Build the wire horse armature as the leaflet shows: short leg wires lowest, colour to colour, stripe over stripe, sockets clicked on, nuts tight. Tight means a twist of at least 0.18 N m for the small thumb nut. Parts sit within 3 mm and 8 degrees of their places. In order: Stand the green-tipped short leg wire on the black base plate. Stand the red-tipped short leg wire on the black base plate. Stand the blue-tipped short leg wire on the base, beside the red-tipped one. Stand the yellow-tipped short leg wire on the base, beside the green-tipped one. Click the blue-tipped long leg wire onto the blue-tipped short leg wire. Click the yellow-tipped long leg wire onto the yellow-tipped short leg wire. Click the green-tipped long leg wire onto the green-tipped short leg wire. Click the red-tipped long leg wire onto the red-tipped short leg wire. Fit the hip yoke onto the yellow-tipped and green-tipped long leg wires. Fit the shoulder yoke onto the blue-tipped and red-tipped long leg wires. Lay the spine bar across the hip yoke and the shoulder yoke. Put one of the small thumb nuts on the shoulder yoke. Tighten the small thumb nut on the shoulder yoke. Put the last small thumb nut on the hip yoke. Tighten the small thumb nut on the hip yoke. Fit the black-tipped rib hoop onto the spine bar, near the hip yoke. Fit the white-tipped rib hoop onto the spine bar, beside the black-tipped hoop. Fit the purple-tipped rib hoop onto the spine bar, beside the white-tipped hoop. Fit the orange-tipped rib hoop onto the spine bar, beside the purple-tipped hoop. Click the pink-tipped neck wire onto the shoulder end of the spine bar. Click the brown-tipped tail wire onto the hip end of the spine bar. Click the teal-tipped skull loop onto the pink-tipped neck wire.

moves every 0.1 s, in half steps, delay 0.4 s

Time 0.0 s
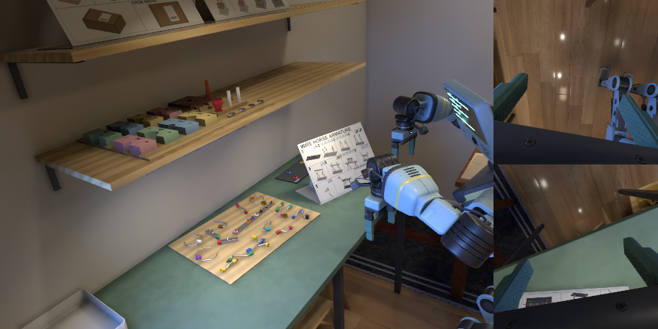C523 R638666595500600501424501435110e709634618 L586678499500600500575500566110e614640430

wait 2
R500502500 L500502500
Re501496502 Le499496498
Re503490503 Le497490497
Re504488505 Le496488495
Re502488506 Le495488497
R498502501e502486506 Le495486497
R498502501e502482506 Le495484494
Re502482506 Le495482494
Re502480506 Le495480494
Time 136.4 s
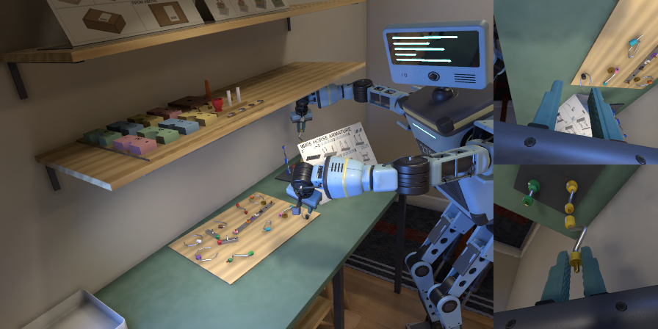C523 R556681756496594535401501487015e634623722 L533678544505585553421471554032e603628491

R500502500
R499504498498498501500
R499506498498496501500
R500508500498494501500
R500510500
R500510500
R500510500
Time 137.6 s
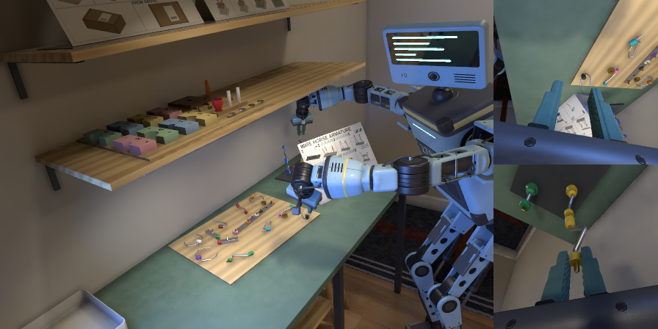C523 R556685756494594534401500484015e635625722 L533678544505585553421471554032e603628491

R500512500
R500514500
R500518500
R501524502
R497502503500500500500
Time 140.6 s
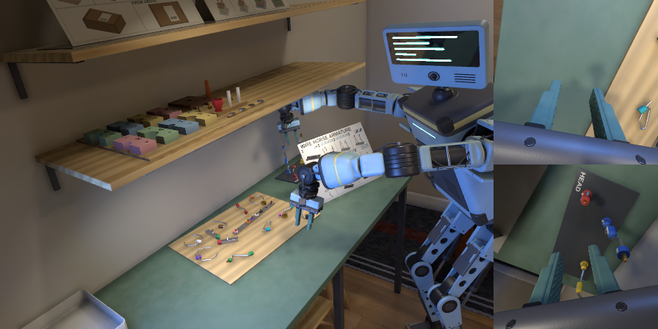C523 R541681712518598509402517509032e609624701 L529698544481598495419487557036e600622503

L496532501469492513500e494542549
L494530502468494511500e498548554
L497530503470494511500e499552550
L497524503475496510500e502548540
L497516500481496508500e503540532
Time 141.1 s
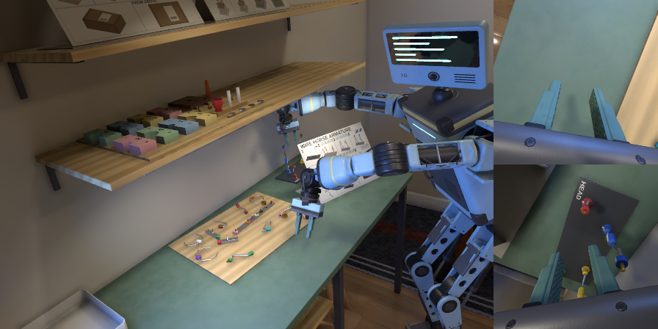C523 R540682709519598507402518510032e607624699 L528707544472589465416494554036e598626516

L499514498487498506500e502528522
L497506500491498505500e501518514
Re499494498 L498502501496500501500
L501500502
hold
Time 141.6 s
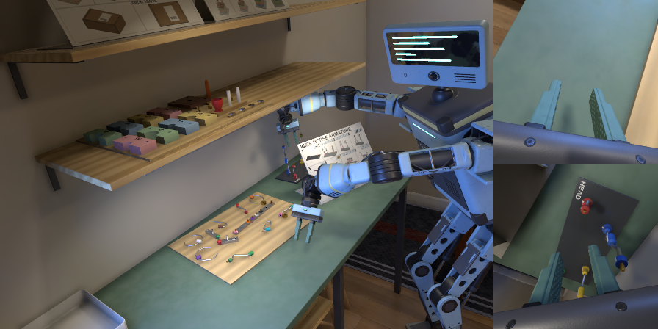C523 R540682709519598507402518510032e607624699 L527713544467576444414499550036e598638528

hold
hold
hold
B502503497
B505508492
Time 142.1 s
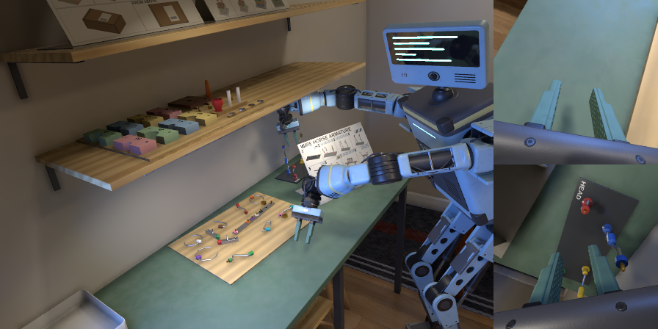C523 R540682709519598507402518510032e607623699 L527714544466574442414500550036e598641530

L499502498 B509514487
B512519482
B515523478
B518527474
B520530471
B522533468
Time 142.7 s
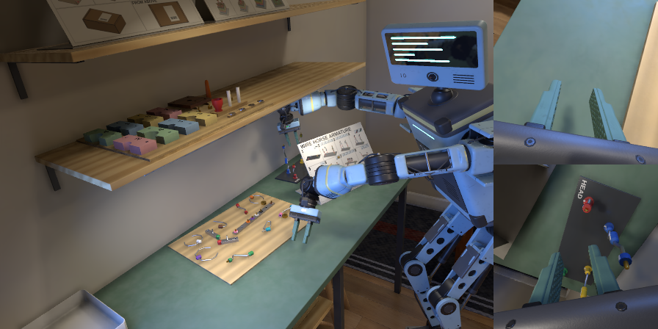C523 R542682710519598507402518513032e608623697 L524714544465574443415500553036e595641528

B524535466
B525536465
B524536465
B523535466
B523534467
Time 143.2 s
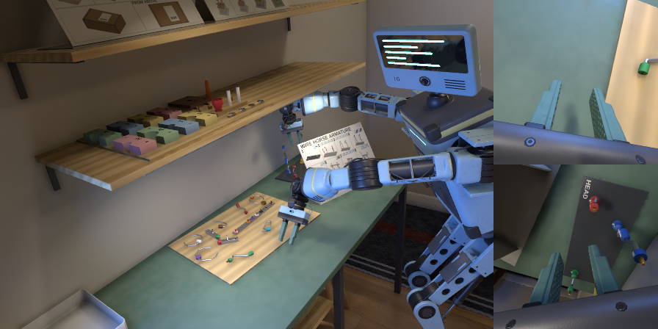C523 R545682708519598505404518523032e610623690 L510714546459574447421500561036e581641523

B522532469
B519529472
B517525476
B514521480
B511517484
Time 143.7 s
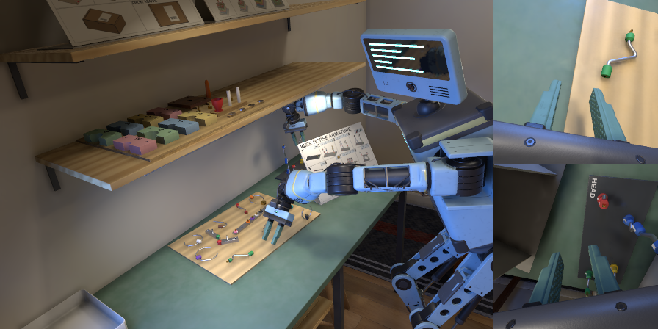C523 R550682707520598502408518535032e612623680 L494714550452574453430500571036e561641518

B507511488
B504506494
hold
hold
hold
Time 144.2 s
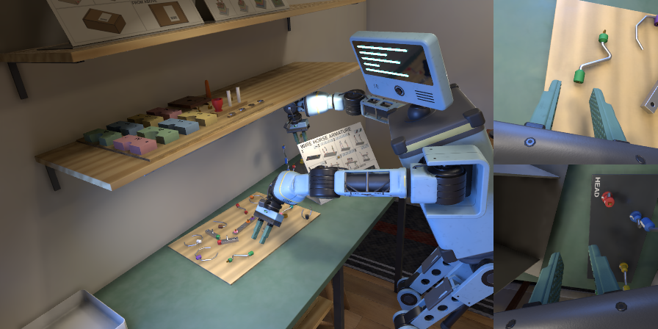C523 R552682705520598501411518542032e612623673 L484714554449574457435500576036e547641517

hold
hold
L491510492
L483522486
L472534479
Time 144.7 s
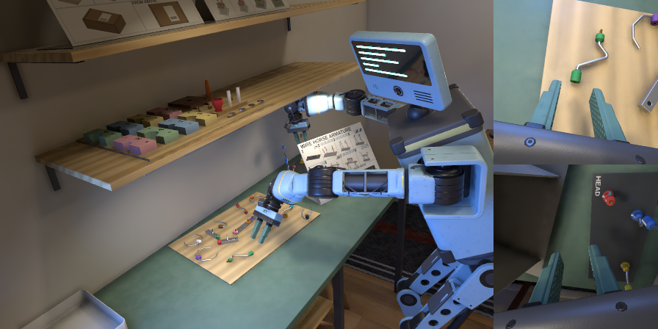C523 R553682705520598501411518543032e612623673 L484714554449574457436500577036e546641517

L467538475
L471536477
L479526484
L487518490
L491514492
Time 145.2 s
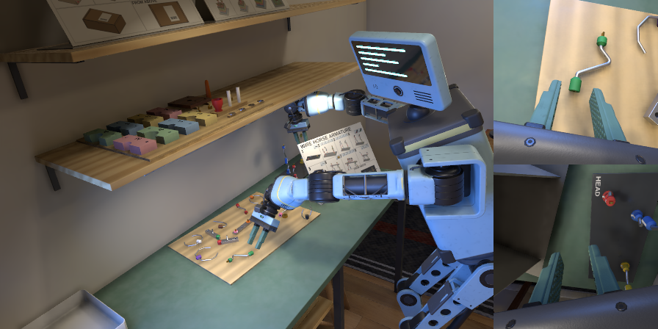C523 R553682705520598501411518543032e612623673 L480718551449574457436500577036e546644516

L493510495
L497506497500498500500
L497506497
hold
hold
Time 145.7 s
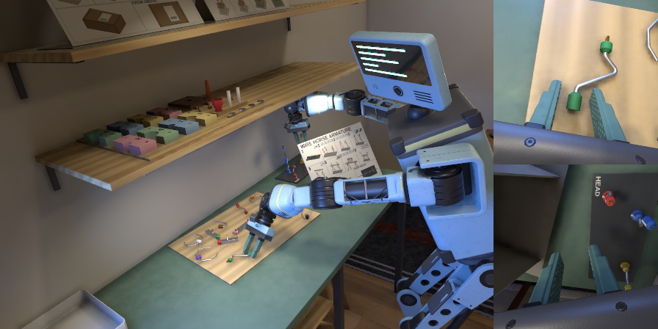C523 R553682705520598501411518543032e612623673 L475725547449574457436500577035e548651517

L499504498500500500464
hold
L499502498
hold
hold
hold
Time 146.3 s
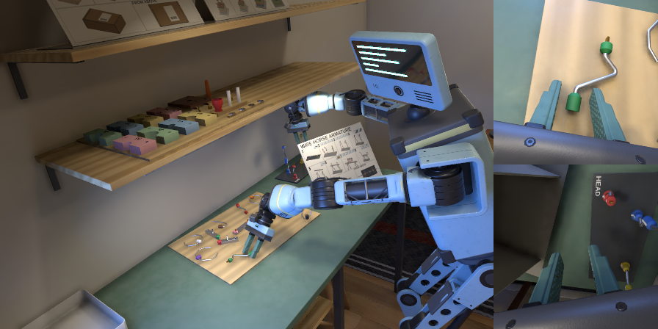C523 R553682705520598501411518543032e612623672 L475725547449574457435500576030e549652518

hold
R500500500500500500504 L499478498
L498454494498502501500
L493442482498510507500
L493450467497520513500
L490460456496526517500e467452413
